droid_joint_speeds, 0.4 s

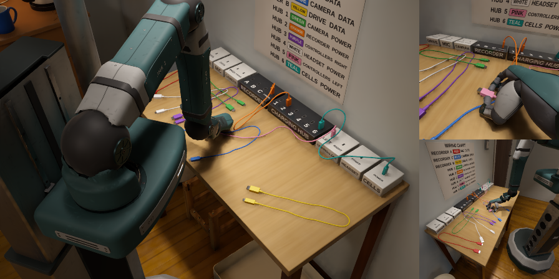R joints -86 68 112 -49 48, 63 536 -4, -42 37 -83, 65 76 0, 4, tips 18 33 105, 19 61 106, 6 44 65. Torso joints 699. Base. Camera 442 -404 897, -29 67 -68, 94 35 -5

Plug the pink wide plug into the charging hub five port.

[0.01, 0.24, -0.02, -0.60, 0.55, 1.00, 0.000, 0.000, 0.000, 0.000, 0.000, 0.000, 0.000, 0.000, -0.005, 0.000, 0.000, 0.000, 0.000]
